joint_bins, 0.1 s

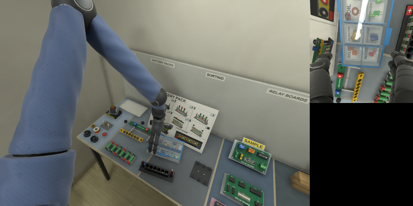R joints 139 32 105 124 33 12 -1, 221 -785 80, 0 0 -100, -41 91 0, 152, tips 0 -92 176, 15 91 178, -15 90 178. Torso joints 660. Base. Camera -146 -382 845, 53 -54 -65, -71 -70 1

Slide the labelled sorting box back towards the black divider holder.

126 130 130 127 128 126 128 255 128 128 128 128 128 128 128 128 128 128 128 128 128
